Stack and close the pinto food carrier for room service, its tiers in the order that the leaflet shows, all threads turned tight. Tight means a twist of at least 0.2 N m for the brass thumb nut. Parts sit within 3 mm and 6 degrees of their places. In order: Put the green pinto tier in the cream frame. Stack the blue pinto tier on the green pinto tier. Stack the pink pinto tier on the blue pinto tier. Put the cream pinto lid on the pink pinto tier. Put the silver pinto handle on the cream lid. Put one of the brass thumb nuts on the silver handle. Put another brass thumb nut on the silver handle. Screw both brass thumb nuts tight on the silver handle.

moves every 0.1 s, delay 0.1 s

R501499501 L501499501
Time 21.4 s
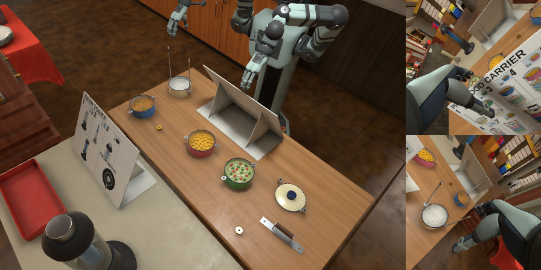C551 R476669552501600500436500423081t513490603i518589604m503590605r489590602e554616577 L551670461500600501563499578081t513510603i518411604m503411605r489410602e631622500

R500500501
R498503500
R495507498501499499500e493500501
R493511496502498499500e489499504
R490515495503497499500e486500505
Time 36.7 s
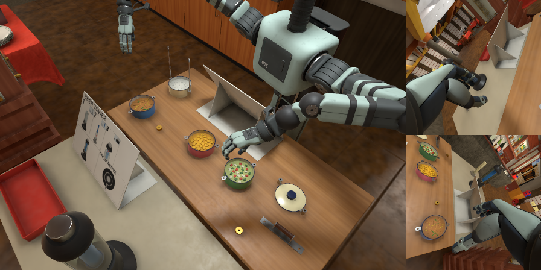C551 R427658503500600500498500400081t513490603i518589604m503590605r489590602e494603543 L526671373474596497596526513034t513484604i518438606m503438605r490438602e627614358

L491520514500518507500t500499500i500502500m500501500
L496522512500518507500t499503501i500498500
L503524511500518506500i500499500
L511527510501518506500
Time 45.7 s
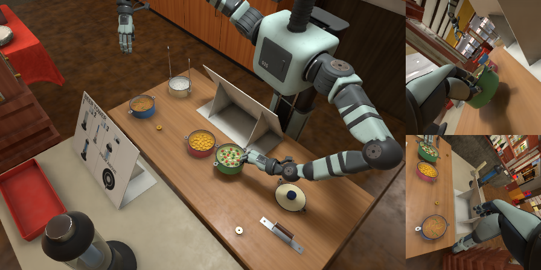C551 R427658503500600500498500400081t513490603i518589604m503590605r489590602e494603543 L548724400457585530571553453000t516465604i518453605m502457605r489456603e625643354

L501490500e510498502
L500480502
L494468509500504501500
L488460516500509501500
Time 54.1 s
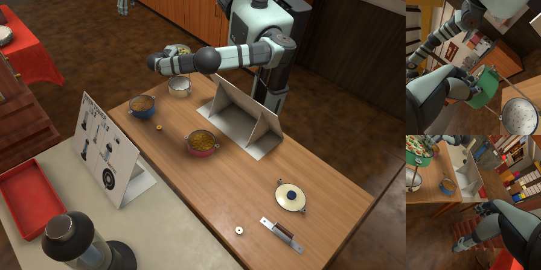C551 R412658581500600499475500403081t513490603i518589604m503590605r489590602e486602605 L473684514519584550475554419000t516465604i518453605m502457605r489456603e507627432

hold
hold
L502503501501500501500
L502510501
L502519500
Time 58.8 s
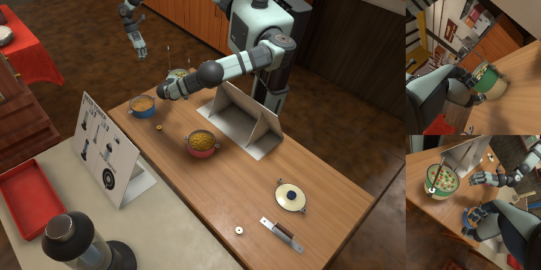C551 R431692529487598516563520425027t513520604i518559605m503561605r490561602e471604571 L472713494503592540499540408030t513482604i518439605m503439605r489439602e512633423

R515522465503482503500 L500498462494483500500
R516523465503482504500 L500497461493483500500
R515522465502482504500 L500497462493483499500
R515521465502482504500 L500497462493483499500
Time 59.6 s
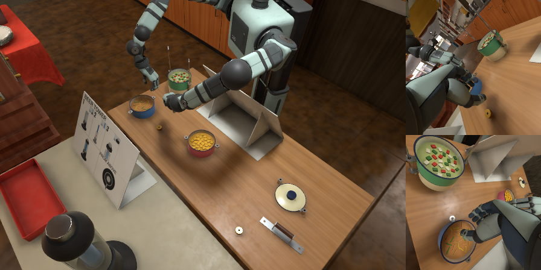C551 R442712497469594510590533472030t513518604i518560605m503561605r490561602e471614537 L470712459492598518548519415030t513482604i518439605m503439605r489439602e530620407

R512524473500485503500 L499497463494483497500
R510525480500489503500 L499498463494483496500
R505521490500494502500 L498498463494483496500
R502514498 L498497465495484496500
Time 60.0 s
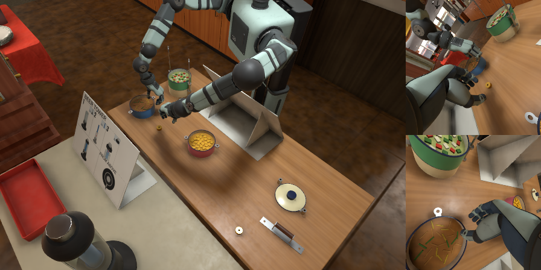C551 R445723487464593505593536489030t513518604i518560605m503561605r490561602e474623526 L469711442495600507570509429030t513482604i518439605m503439605r489439602e537616403

R500507502 L498497468495485495500
L499498473496487496500
L499498482497491498500
L500498489498495498500
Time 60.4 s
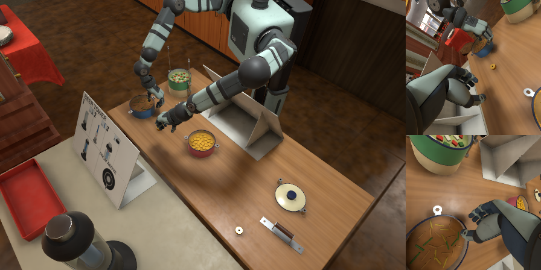C551 R445725487464593505592536489030t513518604i518560605m503561605r490561602e474624526 L468710429499600501582501443030t513482604i518439605m503439605r489439602e539614402

hold
hold
hold
L501499501
L501499501
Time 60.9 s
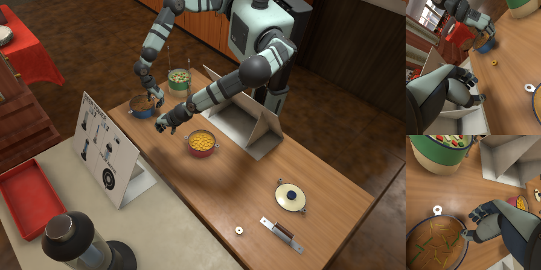C551 R445725487464593505592536488030t513518604i518560605m503561605r490561602e474624526 L469710428501600500583500444030t513482604i518439605m503439605r489439602e539614403

R502499503 L500499502
L500499503
R501499502
hold
hold
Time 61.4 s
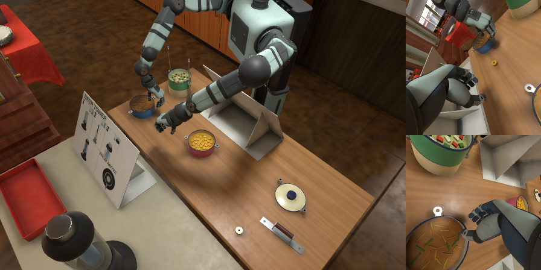C551 R445725488464593505592536488030t513518604i518560605m503561605r490561602e474624526 L468710428500600500583500444030t513482604i518439605m503439605r489439602e539614403

R500504502t500503500i500497500m500497500r500496500
R500509503500500499500t500504500i500495500m500495500r500495500
R499514503t500504500i500495500r500495500
R499517503t500504500i500495500m500495500r500495500
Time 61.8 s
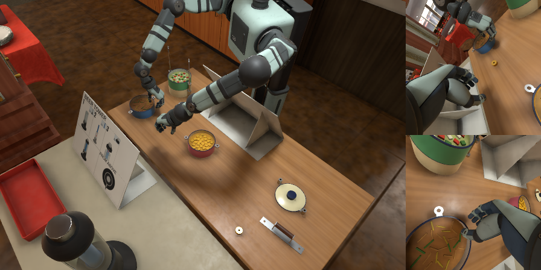C551 R445729488465593505593535488023t513521604i518556605m503557605r490557602e474627526 L468710428500600500583500444030t513482604i518439605m503439605r489439602e539614403

R500514502i500495500m500495500r500495500
R501508502500500500500t500503500i500495500m500495500r500495500
R502504502t500503500i500495500m500495500r500495500
R501501501t500504500i500495500m500495500r500495500
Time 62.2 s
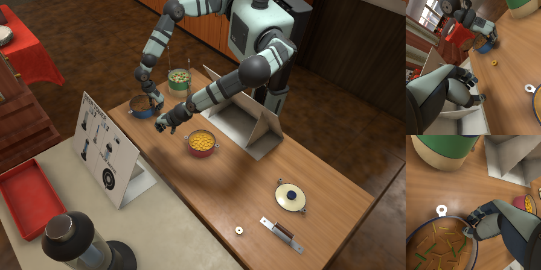C551 R445733489465594505593535489013t513524604i518550605m503551605r490550602e474631525 L468710428501600500583500444030t513482604i518439605m503439605r489439602e539614403

Ri500494500m500495500r500494500
Rt499504500i500494500m500495500r500494500
Rt499504500i500494500m500495500r500495500
Rt500504500i500498499m500496500
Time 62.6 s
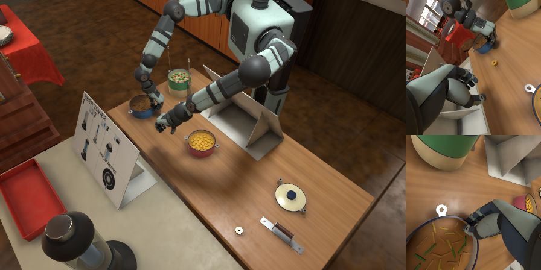C551 R445733488465594505593535489003t512529604i518545606m503545605r490544603e474632525 L468710428500600500583500444030t513482604i518439605m503439605r489439602e539614403

Rt500504500i500499499m500497500
Rt501505498i500494498m500499499r500498500
Rt502517493i499488495m500496497r500496500
Rt504528486i498482491m501493495
Rt504530484i497481491m501493496
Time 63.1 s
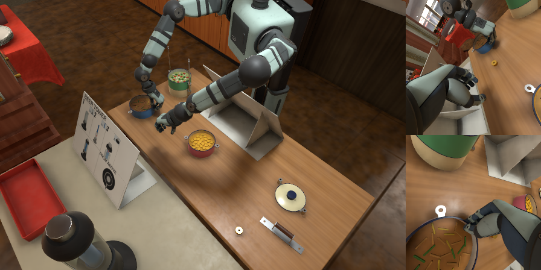C551 R445733489465594505593535488000t513531604i518542605m503541604r489540603e474632525 L468710428501600500583500444030t513482604i518439605m503439605r489439602e539614403

Rt504530484i497481490m500493497
Rt505530484
Rm500492496
Ri498482491
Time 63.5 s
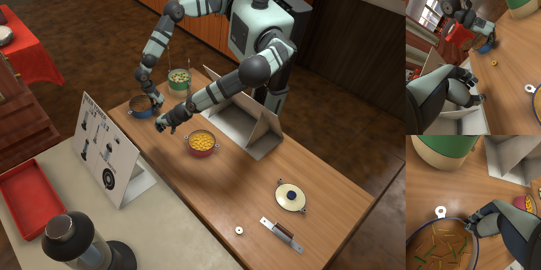C551 R445733489466594505593535488000t513531604i518541605m502540604r489539603e473632525 L468710428501600500583500444030t513482604i518439605m503439605r489439602e539614403

hold
hold
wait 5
R501493501
R501487501
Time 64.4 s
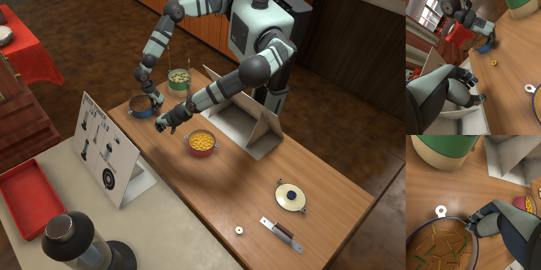C551 R445733489466594505593535489000t513531604i517542605m503541604r489539603e474631525 L468710428501600500583500444030t513482604i518439605m503439605r489439602e539614403

R500480501
R501476502
R501479502
R501487501
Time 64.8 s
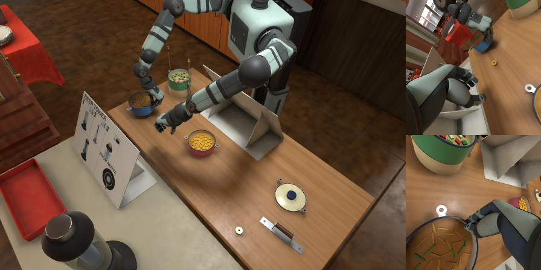C551 R445725489466594505593535488000t513532604i517542605m503541604r490539603e474624527 L468710428501600500583500444030t513482604i518439605m503439605r489439602e539614403

R501494501
hold
hold
hold
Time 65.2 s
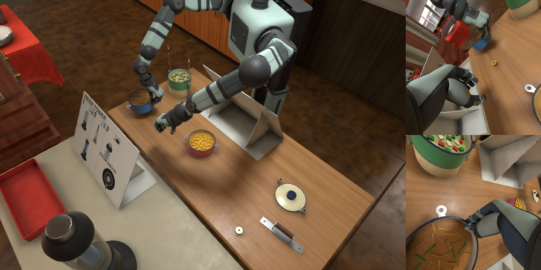C551 R445723489466594505593535488000t513532604i517542605m503541604r490539603e474623527 L468710428501600500583500444030t513482604i518439605m503439605r489439602e539614403

R503491501500503501500
R505483500500506501500e498492506
R507472500500511502500e498484510
R509464500500516501500e500476513
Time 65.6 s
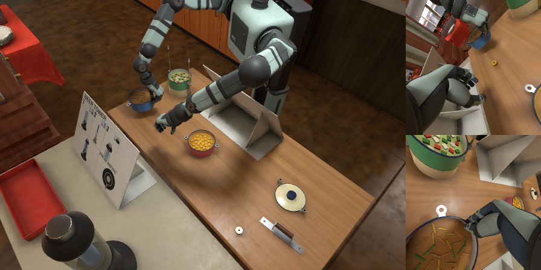C551 R446719488466594508592535482000t513531604i517542605m503541604r490539603e473618530 L468710428501600500583500444030t513482604i518439605m503439605r489439602e539614403

R510459500500518501500e502473514
R511458499501519501500e504474514
R511458499501519500500e505476514
R510458499500519500500e506476515
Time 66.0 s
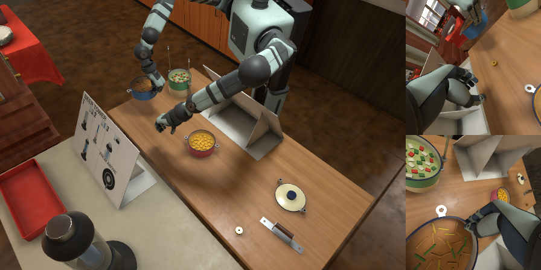C551 R450701488469593518583536457000t513532604i517542605m503541604r490539603e475606538 L468710428501600500583500444030t513482604i518439605m503439605r489439602e539614403

R510458500500519501500
R510458500501518501500
R510458499501518500500
R511458499500519500500
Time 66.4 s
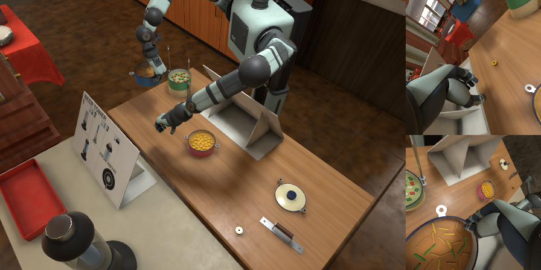C551 R455683487475593526567536436000t513532604i517542605m503541604r490539603e479595545 L468710428501600500583500444030t513482604i518439605m503439605r489439602e539614403

R512459501500519500500
R512462503501519500500
R515469508501519500500
R519477513501518500500
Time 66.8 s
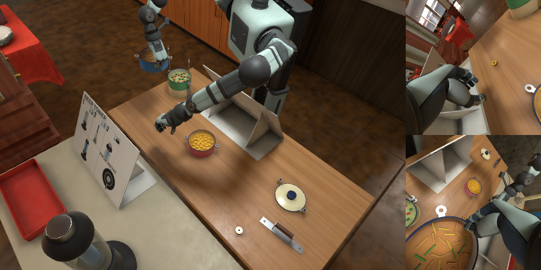C551 R461665488485593533543536417000t513532604i517542605m503541604r490539603e483587552 L468710428501600500583500444030t513482604i518439605m503439605r489439602e539614403

R523486521500519501500e501494528
R525494527500519501500e499497533
R520501531501518500500e501499532
R514506534501519499500e501502531
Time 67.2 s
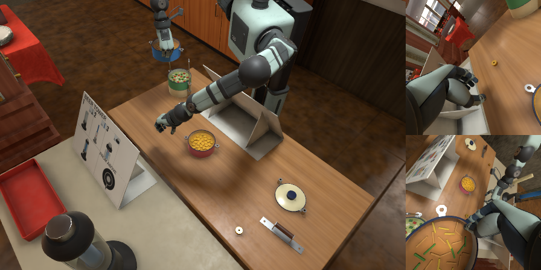C551 R470662497493593536520536409000t513532604i517542605m503541604r490539603e484585567 L468710428501600500583500444030t513482604i518439605m503439605r489439602e539614403

R507512535501519499500e499505532
R501518536501518500500
R498525528501513500500
R498530517501508500500
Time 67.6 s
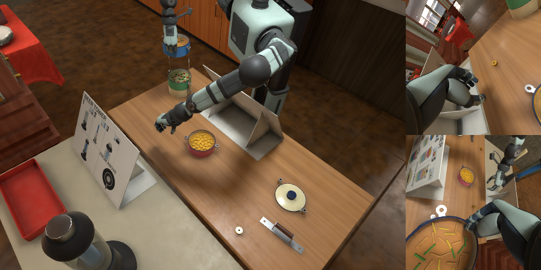C551 R472671513505593536493536407000t513532604i517542605m503541604r490539603e483589581 L468710428500600500583500444030t513482604i518439605m503439605r489439602e539614403

R499525507501504500500
R501515502
R502506500
hold
